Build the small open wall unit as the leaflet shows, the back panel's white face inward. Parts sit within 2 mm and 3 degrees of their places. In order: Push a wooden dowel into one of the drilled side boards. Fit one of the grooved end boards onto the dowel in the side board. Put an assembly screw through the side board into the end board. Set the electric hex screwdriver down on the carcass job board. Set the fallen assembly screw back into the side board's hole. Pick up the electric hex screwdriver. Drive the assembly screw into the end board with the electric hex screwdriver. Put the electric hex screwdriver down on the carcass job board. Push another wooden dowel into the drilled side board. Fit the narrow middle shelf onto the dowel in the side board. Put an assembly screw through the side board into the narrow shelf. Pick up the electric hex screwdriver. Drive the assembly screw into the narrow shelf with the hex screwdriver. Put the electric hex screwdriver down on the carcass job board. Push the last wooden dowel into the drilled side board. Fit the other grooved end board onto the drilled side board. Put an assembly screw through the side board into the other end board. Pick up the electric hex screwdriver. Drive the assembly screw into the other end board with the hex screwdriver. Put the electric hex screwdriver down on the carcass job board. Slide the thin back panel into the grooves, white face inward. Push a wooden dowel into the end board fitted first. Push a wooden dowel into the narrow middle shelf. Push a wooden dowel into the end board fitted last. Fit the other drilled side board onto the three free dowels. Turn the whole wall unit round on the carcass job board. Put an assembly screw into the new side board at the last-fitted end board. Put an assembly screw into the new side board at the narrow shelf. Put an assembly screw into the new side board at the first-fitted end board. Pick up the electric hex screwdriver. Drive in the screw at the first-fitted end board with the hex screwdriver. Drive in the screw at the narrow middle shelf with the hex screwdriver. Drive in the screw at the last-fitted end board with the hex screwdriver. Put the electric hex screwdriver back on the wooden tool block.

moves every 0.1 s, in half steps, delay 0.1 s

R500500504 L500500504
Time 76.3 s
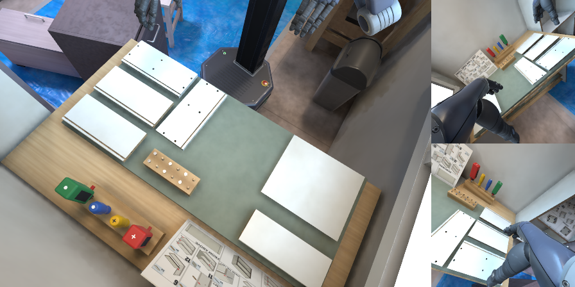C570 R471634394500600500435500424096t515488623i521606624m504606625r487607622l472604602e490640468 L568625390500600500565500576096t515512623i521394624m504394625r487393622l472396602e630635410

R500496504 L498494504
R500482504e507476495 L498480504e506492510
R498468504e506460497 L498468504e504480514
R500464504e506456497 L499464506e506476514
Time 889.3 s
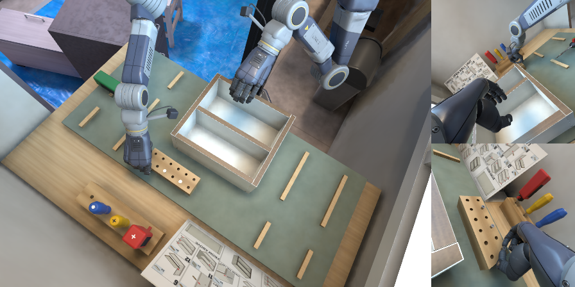C570 R458696304500600499502499400001t517535606i518558607m506543574r490540566l478539560e455633408 L526660351491599488559515580034t515478624i521429625m504429625r488429622l472426609e601666378

Rt500501499i500498499m500500499r500500498l501500499
Rt501503498i501497498m500500497r500500497l501500497
Rr500500497
Rt501503499i501496499m500500497r500500497l501500497
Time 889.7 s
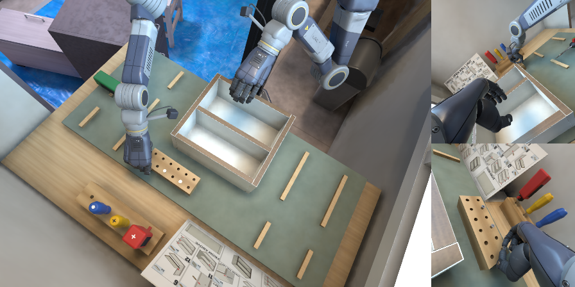C570 R458696304500600499502499400000t517536605i519557606m506543572r490540564l479539557e455634408 L526660351491599488559515579034t515478624i521429625m504429625r488429622l472426609e601666378

Ri500497500m500500497r500500497
Rm500500497r500500497l501500498
Rm500500497r500500497l500500498
R498508504t500503499i500498500m500500497l500500498
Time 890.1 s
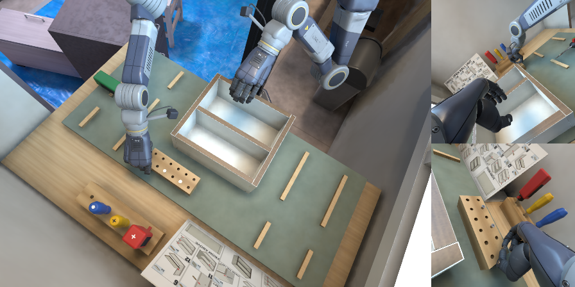C570 R458696304500600499502499400000t518536605i519555606m506543568r490540560l479539555e455634408 L526660351491599488559515579034t515478624i521429625m504429625r488429622l472426609e601666378

R498506504m500500497r500501497l500500498
R496500503m500500497l500501498
R496494503m500500497
R496484503t501503499i501497499m500501498r499501499l500501499
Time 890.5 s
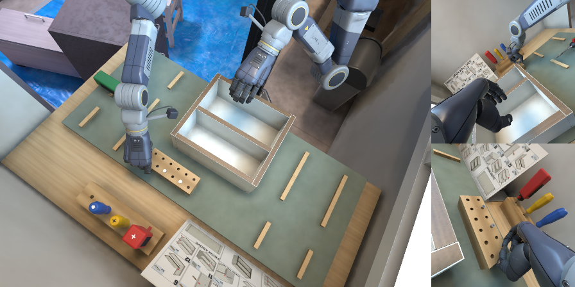C570 R458696305500600500502500400000t517537605i519555607m506543564r490540558l479540552e455633409 L526660351491599488559514580034t515478624i521429625m504429625r488429622l472426609e601666378

R499476502l500501499
R499474502m500501499r500501499
R497472501i500497499r500501499l500501499
R496472503r500501499
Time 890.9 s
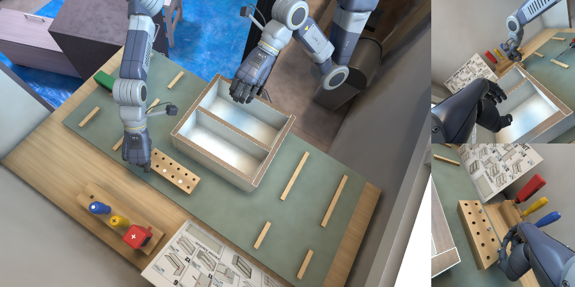C570 R458690305500600500502500400000t518537605i519555607m506545563r490541557l478541551e453632409 L526660351491599488559515579034t515478624i521429625m504429625r488429622l472426609e601666378

R499472502r500502499
R498472504502502496500e494480490
R494470508504506493500
R490472515505512487500
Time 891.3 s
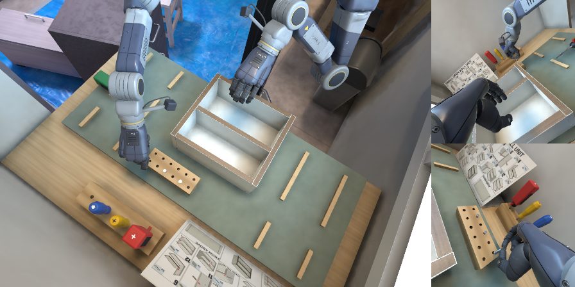C570 R457683305503600501500501400000t518537606i519555607m506545563r490543556l478542551e450629410 L526660351491599488559515579034t515478624i521429625m504429625r488429622l472426609e601666378

R490472519507518479500
R488474523509522475500
R486474527510522473500
R486472527510522473500 L494502508
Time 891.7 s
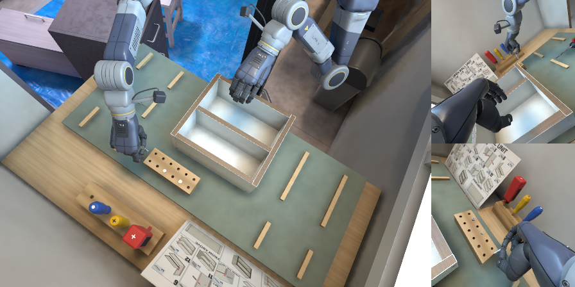C570 R456676310521598505485508401000t518537606i519555607m506545563r490543556l478542551e447628413 L526660351491599488559514579034t515478624i521429625m504429625r488429622l472426609e601666378

R486474527510524473500 L492506520504500500500
R486474527510524473500 L487514538509500500500
R486474527510524473500 L484524557512498499500
R488474527510524473500 L480534564515496497500
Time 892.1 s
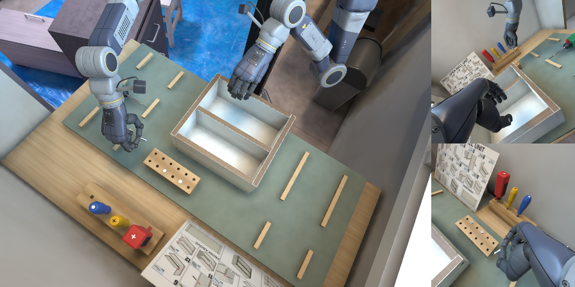C570 R454669316541591506470520407000t518537606i519555607m506545563r490543556l478542551e445627416 L525663359491599494558510581034t515478624i521429625m504429625r488429622l472426609e600668384

R488478527510524473500e490492511 L482538556515494492500
R491488522510522473500e493494510 L485544537512492486500
R495500518510522473500 L487548516508492484500
R499508515509522475500 L491548504505494487500
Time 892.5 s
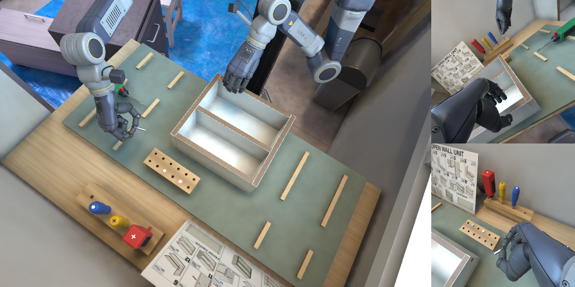C570 R453666321560580503459534415000t518537605i519555607m506545563r490543556l478542551e443628420 L523673368500600503554498584034t515478624i521429625m504429625r488429622l472426609e598668385

R501512512506516480500 L491538500e517506550
R503512511506512485500 L490530502e520506560
R502512510505514487500 L490530502e526500511
R501514512505516482500 L490540502e537488434
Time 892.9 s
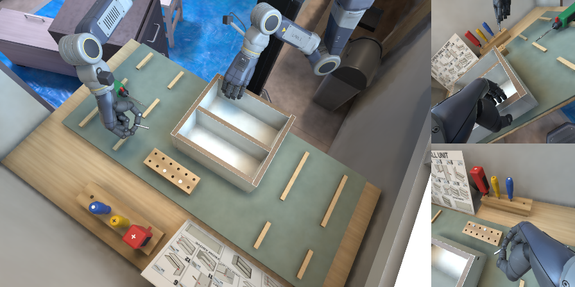C570 R454667323570572499454543422000t518537606i519555607m506545563r490543556l478542551e443631422 L523682368502600504553496585034t515478624i521429625m504429625r488429622l472426609e601669395

R502520513508520477500 L496556498501498498500e549478402
R504524514510524473500 L499556497
R504520514510524473500 L498546499
R504520518510524473500 L496532500
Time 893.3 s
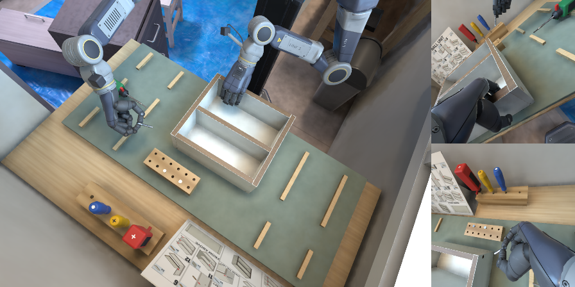C570 R456671325581558490451557434000t518537606i519555607m506545563r490543556l478542551e445635425 L523693368503600504552495585034t515478624i521429625m504429625r488429622l472426609e608666382

R503522520510524473500 L496522500
R504522518508524472500 L496514500
R505520516508524472500 L496508500
R508520515510522473500
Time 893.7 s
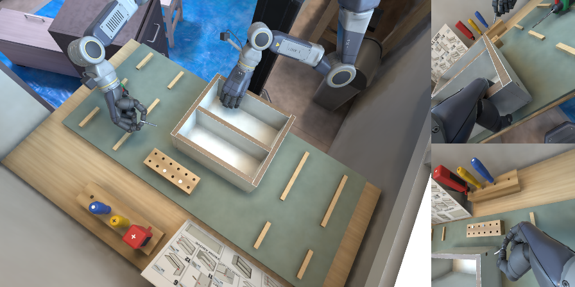C570 R458674329588541477453571447000t518537605i519555607m506545563r490543556l478542551e448642430 L523696368503600504552495585034t515478624i521429625m504429625r488429622l472426609e609665380

R506522514510522473500
R506522514509524475500
R506520514509524475500e515524524
R510522512510524473500e517522520
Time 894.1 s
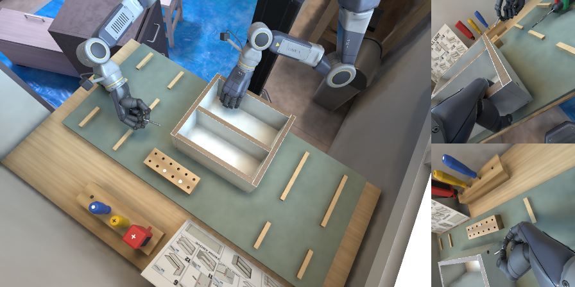C570 R460678332589526463460583461000t518537605i519555607m506545563r490543556l478542551e451647436 L523696368503600504552495585034t515478624i521429625m504429625r488429622l472426609e609666380

R515526506510522473500
R522528496509522475500
R526530489508522477500
R523524487506516480500
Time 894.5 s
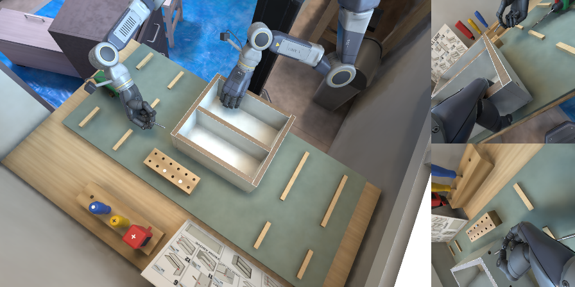C570 R465683331585512449472592473000t518537605i519555607m506545563r490543556l478542551e456653438 L523696368504600504552495585034t515478624i521429625m504429625r488429622l472426609e609666380

R514516491504510488500
R505510496503506495500
hold
hold
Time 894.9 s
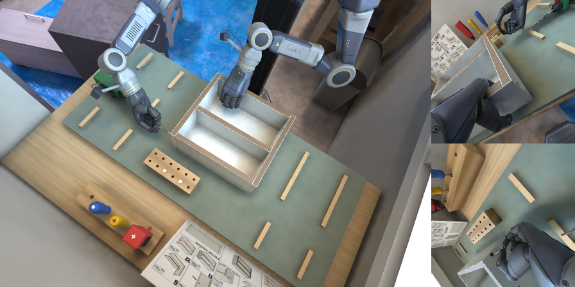C570 R467684329583508445476594477000t518537605i519555607m506545563r490543556l478542551e458654438 L523696368504600504552495585034t515478624i521429625m504429625r488429622l472426609e609666380

R497504501 Lt500497500i500502500m500502500r500503500l500503500
Lt500494500i500504500m500504500r500505500l500505500
Li500504500m500504500r500505500l500505500
Lt500495500i500504500m500504500r500505500l500505500
Lt500496500i500504500m500504500r500505500l500505500
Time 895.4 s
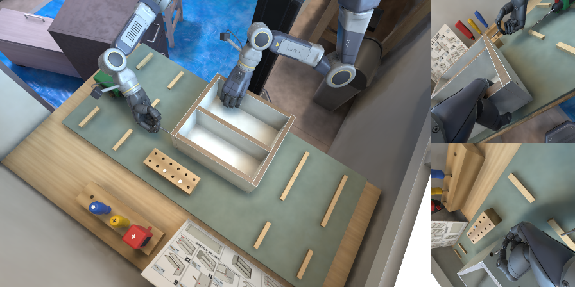C570 R467684329583508445476594477000t518537605i519555607m506545563r490543556l478542551e458654438 L523696368504600504552495585025t515472624i521433625m504433625r488434622l472431609e609666380

Lt500496500i500504500m500504500r500505500l500505500
Lt500496500i500504500m500504500r500505500l500505500
Lt500501500i500505500m500504500r500505500l500505500
Li500505500m500504500r500505500l501505500
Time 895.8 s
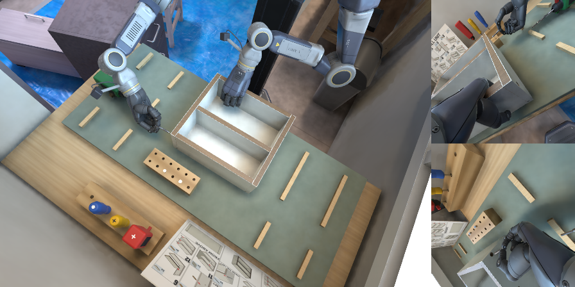C570 R467684329583508445476594477000t518537605i519555607m506545563r490543556l478542551e458654438 L523696368504600504552495585016t515469625i521438625m504438625r487440622l472438609e609666380

Li500505500m500504500r500501500l501505500
Li500499500m500505500r500500499l500505500
L495504502t500496499i500502499m500501500r500502499l500502500
Lt502482495i499509497m500503498r500503499
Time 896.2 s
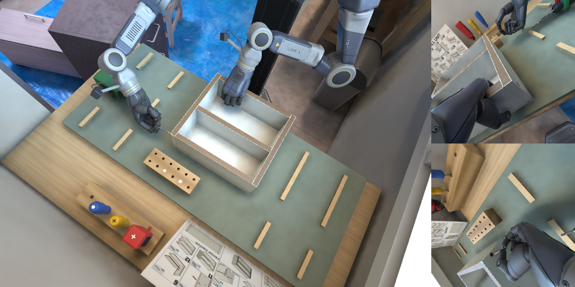C570 R467684329583508445476594477000t518537605i519555607m506545563r490543556l478542551e458654438 L523696368503600504552495585014t515470624i521441625m504441626r487441622l472443610e609666380

Lt503471489i499516494m500506496r501504498l501502499
Lt504466485i499518492m500509495r501506498l501503499
Lt504468485i499518492r501505498
Lt504467485i499519492m501509496
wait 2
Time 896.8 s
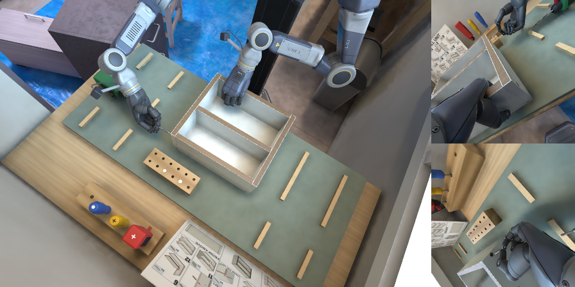C570 R467684329583508445476594477000t518537605i519555607m506545563r490543556l478542551e458654438 L523696368503600504553495585010t515467624i519442625m504442625r488442622l472443609e609666380

R501504498499502497500
R507504495499506497500
R511504492498506499500
R511504492498506499500
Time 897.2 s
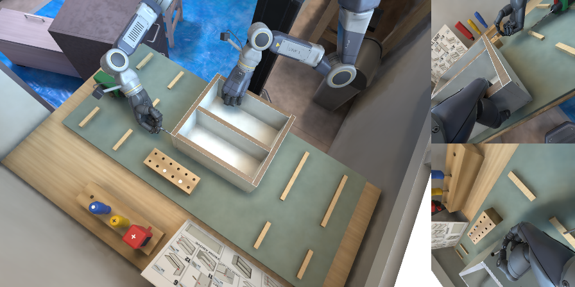C570 R468684328582507443476594477000t518537605i519555607m506545563r490543556l478542551e460655439 L523696368503600504553495585010t515467624i518442625m504442625r488442622l472443609e609665380

R511502492
R511502492
R511504492
R510504494
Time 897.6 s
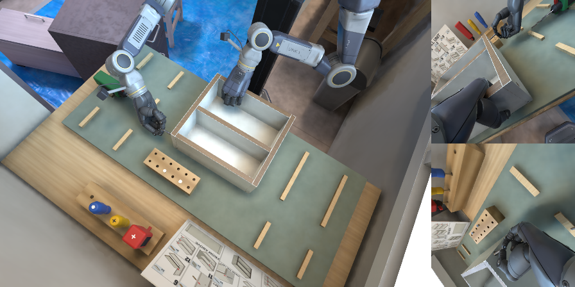C570 R471684326581506441476594477000t518537605i519555607m506545563r490543556l478542551e461656439 L523696368503600504553495585010t515467624i518442625m504442625r488442622l472443609e609665380

R508502493
R508502493
R505504496
R504504497
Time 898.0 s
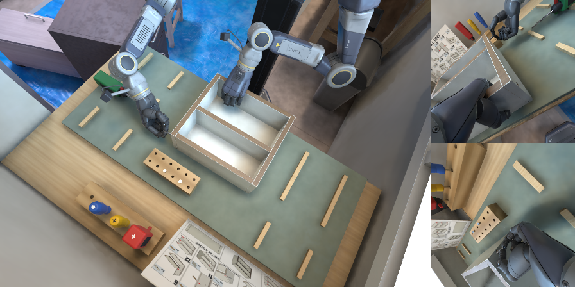C570 R473684325581506441476594477000t518537605i519555607m506545563r490543556l478542551e461656438 L523696368503600504553495585010t515467624i518442625m504442625r488442622l472443609e609665380

hold
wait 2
Rt500502499i500498499
Rt500501500i500499500
Rt500498500i500502500 Lt504467485r500504499l502503499
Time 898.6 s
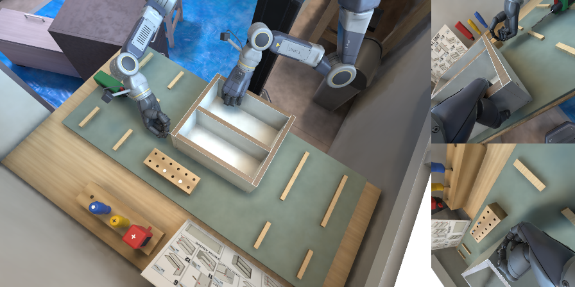C570 R474684325581506441476594477000t518537605i519555607m506545563r490543556l478542551e461656438 L523696368503600504553495585010t515467624i518442625m504442625r488442622l472443609e609665380

Rt500497500i500503500
Rt500496500i499504500
Rt500494500i499507500m500499503r500499502l500499501
Rt500495501m500499507r500496504l501497503
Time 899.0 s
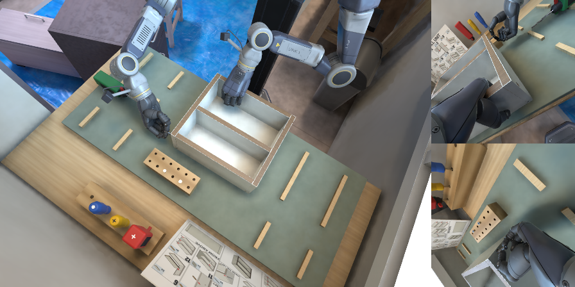C570 R474684325581506441476594477004t518533605i518559607m506545563r490543556l478542551e461656437 L523696368503600504553495585010t514467624i518442625m504442625r487442622l472443609e609665380

Ri499505501m500498507r500499505l501498505
Rm500500506r500499503
Rm500500505r500501504l500500502
Rl500500502
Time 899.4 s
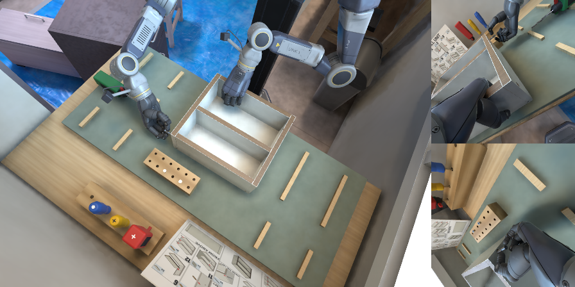C570 R474684325581506441476594477010t518529606i517565608m506543572r490541561l479539556e461656437 L523696368503600504553495585010t514467624i518442625m504442625r487442622l472443609e609665380

Rr500501503
Rr500500502l500500502
hold
Rr500499501l500500502
hold
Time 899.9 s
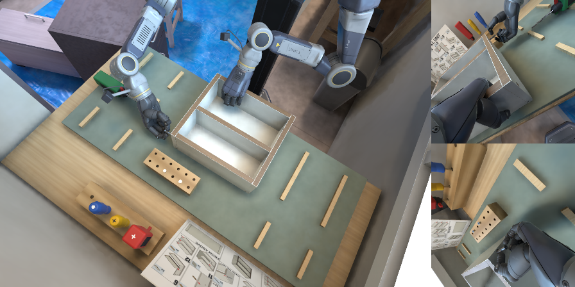C570 R474684325581506441476594477010t518529606i517565608m506543574r490541565l478539559e461656437 L523696368503600504553495585010t514467624i518442625m504442625r487442622l472443609e609665380

R497502501r500499501
R493502505
R486502509
R475498516
R465492524e490496515
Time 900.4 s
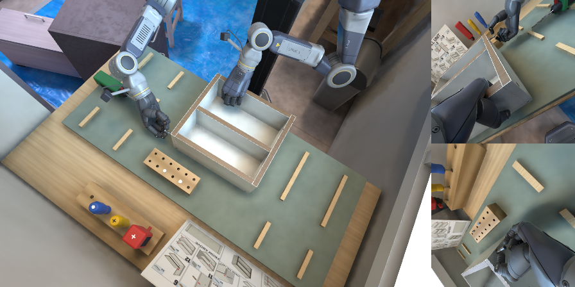C570 R472684326581506441476594477010t518529606i517565608m506543574r490540566l478539559e461656439 L523696368503600504553495585010t514467624i518442625m504442625r487442622l472443609e609665380

R454478532e485492519 Lt503468485l501503499
R446464537e484490518
R452456531497496505500e478486511
R461458518496490512500
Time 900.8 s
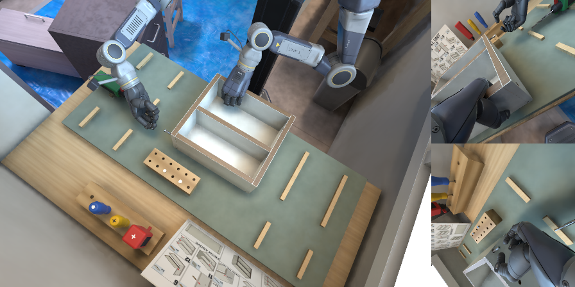C570 R462678333581507441475594477010t518529606i517565608m506543574r490540566l478539559e457654443 L523696368503600504553495585010t514467624i518442625m504442625r487442622l472443609e609665380

R478466500494484515500
R492476485493478521500
R501482476493476526500
R502482474490476527500
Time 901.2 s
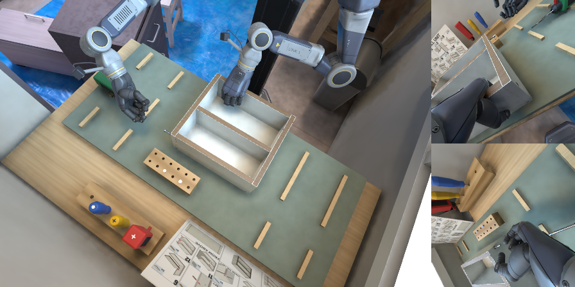C570 R459670333586516452466588468010t518529606i517565608m506543574r490540566l478539559e451648439 L523696368503600504553495585010t514467624i518442625m504442625r487442622l472443609e609665380

R504482475490476527500
R504482475492476528500
R504482475492476528500
R504482475490476527500
